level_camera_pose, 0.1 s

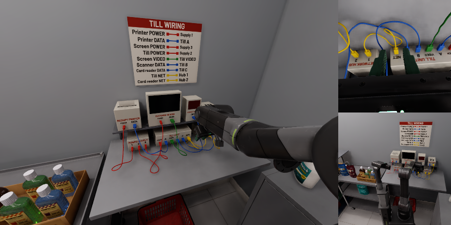R 170 380 507, -14 86 48, -96 0 -27, 31. Base. Head 60 24. Camera 1426, 0 41 91, 100 0 0
R543595377486586548404500473031 B500500500 E500500

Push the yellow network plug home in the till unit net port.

R539603389487587548404500473031 E499500
